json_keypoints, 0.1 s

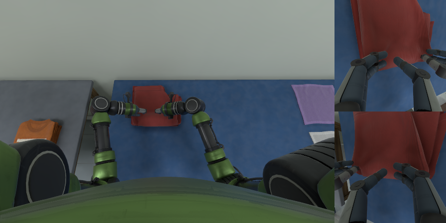R 435 25 903, 25 34 -91, 10 -94 -33, 13, tips 0 -15 145, 12 15 147, -12 15 146. L 434 145 904, 25 -34 -91, -8 -94 33, 13, tips 0 16 146, 12 -14 147, -12 -15 147. Base. Head 0 66. Camera 91 0 1693, 40 0 -91, 0 -100 0
{"right": {"points": [405.1, -16.2, 1011.4, 433.1, 40.1, 908.0, 436.4, 9.2, 897.2], "thumb": [0.0, -15.2, 145.1], "index": [11.5, 14.9, 147.1], "middle": [-11.5, 14.6, 146.5]}, "left": {"points": [404.0, 185.3, 1012.8, 432.7, 129.0, 909.4, 435.5, 160.4, 898.5], "thumb": [0.0, 15.9, 145.6], "index": [11.5, -14.4, 146.6], "middle": [-11.5, -14.9, 146.8]}, "base": [0.0, 0.0, 0.000], "head": [0.001, 1.153]}

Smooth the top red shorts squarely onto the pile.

{"right": {"points": [397.4, -17.7, 1011.7, 425.3, 39.1, 908.3, 428.6, 7.4, 897.3], "thumb": [0.0, -15.4, 145.2], "index": [11.5, 14.4, 146.3], "middle": [-11.5, 14.9, 146.2]}, "left": {"points": [396.0, 183.6, 1013.2, 424.5, 127.0, 909.9, 427.3, 158.7, 898.8], "thumb": [0.0, 15.8, 145.2], "index": [11.5, -14.9, 146.5], "middle": [-11.5, -14.5, 146.7]}, "head": [-0.001, 1.154]}
